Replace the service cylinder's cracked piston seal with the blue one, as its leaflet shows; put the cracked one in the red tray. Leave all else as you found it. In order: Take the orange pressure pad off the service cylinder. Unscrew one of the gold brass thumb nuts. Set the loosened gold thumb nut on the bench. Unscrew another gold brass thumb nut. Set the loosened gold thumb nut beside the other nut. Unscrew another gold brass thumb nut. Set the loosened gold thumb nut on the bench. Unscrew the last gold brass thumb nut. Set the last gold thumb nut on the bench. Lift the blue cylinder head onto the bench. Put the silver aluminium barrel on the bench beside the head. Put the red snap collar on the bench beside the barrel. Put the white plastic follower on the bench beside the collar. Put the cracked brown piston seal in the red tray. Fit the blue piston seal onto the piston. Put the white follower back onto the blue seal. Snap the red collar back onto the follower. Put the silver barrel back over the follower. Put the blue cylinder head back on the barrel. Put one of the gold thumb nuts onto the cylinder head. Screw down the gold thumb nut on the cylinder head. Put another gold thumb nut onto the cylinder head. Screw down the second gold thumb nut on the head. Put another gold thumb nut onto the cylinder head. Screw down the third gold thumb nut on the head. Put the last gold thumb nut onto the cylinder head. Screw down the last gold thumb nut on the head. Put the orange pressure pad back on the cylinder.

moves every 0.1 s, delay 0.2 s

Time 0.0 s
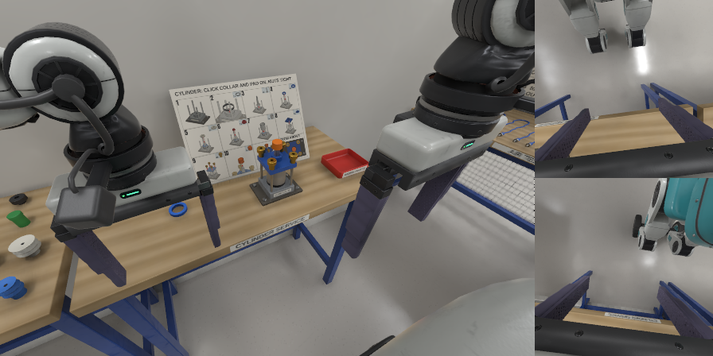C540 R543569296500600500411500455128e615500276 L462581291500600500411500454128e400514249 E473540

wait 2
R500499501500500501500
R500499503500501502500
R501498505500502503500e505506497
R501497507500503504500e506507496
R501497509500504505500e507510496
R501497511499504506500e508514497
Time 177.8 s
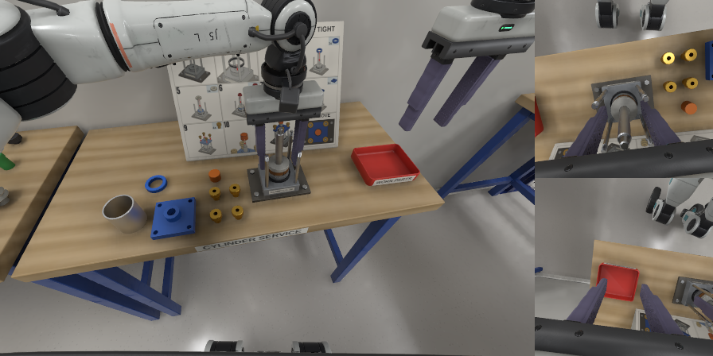C551 R571564331500600500402500481063e614509270 L505591331500600500402500482062e437523299 E500550

L500500500500500500490
L500500500500500500490
L500500500500500500490
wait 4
L500493500
L500485501
L500473501
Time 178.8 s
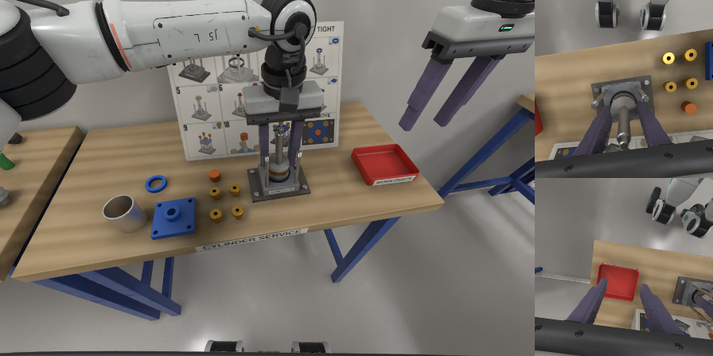C551 R571564331500600500402500481063e614509270 L505591331500600499402500482048e437523299 E500550

L500465500
L500461500
L500461500
L500466500
L499472500
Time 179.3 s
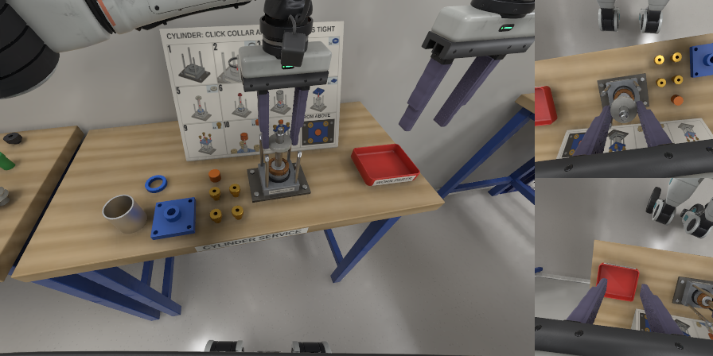C551 R571564331500600500402500481063e614509270 L505574331500600500402500482048e438516298 E500550

L492481499
L482489499
L468498499
L457505497
L450510496
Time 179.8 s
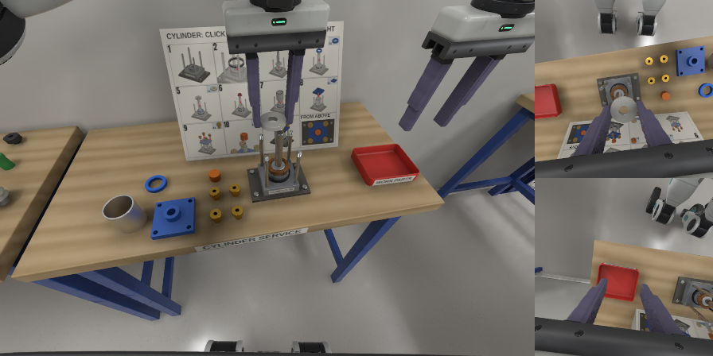C551 R571564331500600500402500481063e614509270 L500562331500600500402500482048e437510296 E500550

L448513497
L448516497e454508488
L448518496
L449517496
L449518497
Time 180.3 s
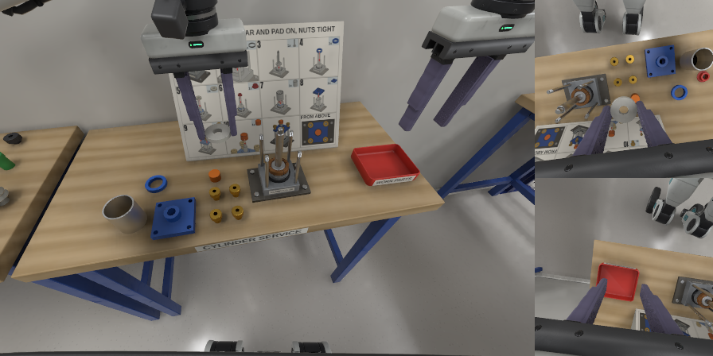C551 R571564331500600500402500481063e614509270 L472569329500600500402500482048e411514292 E500550

L449520497
L450520497
L450520496
L450521497e470512474
L450523497e473510473
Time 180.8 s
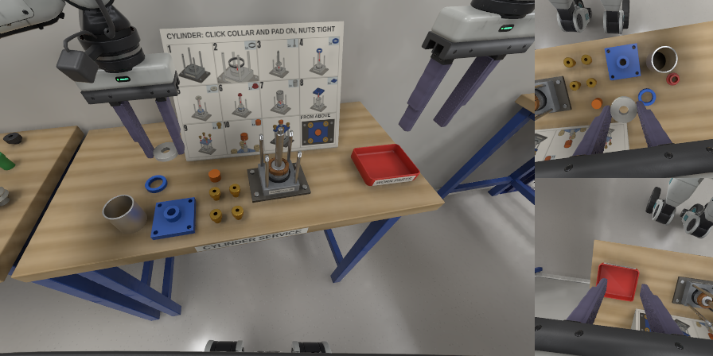C551 R571564331500600500402500481063e614509270 L445580327501600500402500482048e389522281 E500550

L451523497
L452524497
L453525497
L457525497
L463524498
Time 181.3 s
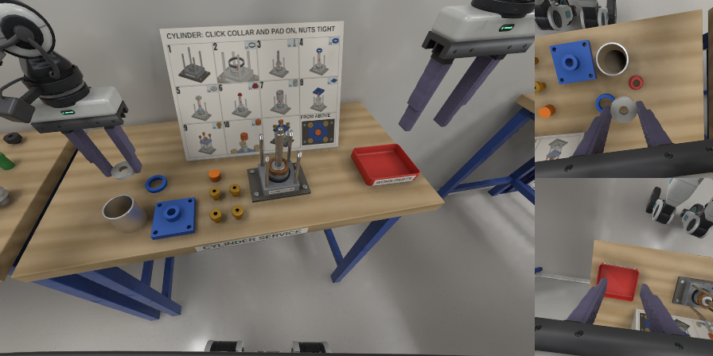C551 R571564331500600500402500481063e614509270 L418592325501600499402500482048e375529266 E500550

L472523498
L482521499
L491516500
L497510500
L500505500
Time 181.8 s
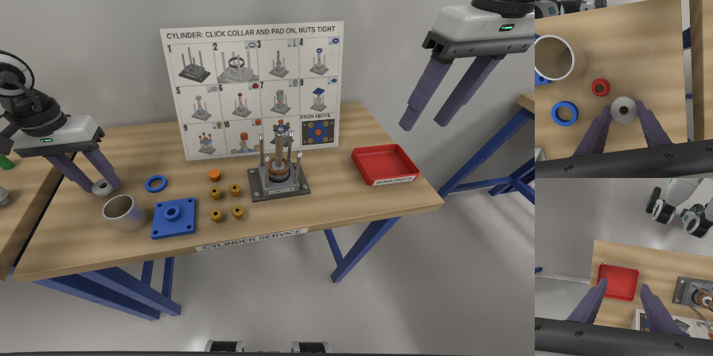C551 R571564331500600500402500481063e614509270 L402605324500600499402500482048e369534257 E500550

hold
hold
R494497501 L500501500500500500514
R486494501
R473489500
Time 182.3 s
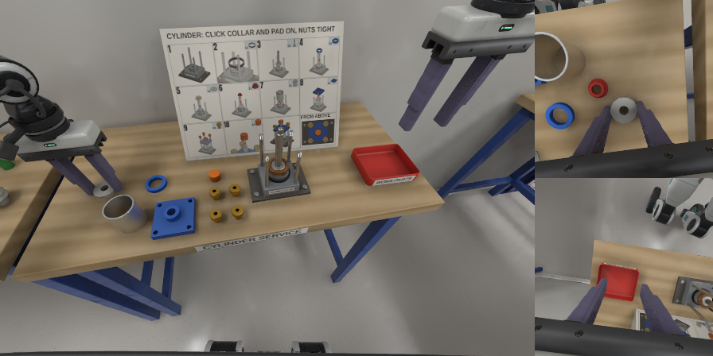C551 R571564331500600500402500481063e614509270 L402607324500600499402500482048e369535257 E500550

R462485500
R453484500 L500500500
R449485500e468484517
R447488501e465484516
R446490501 L500499500
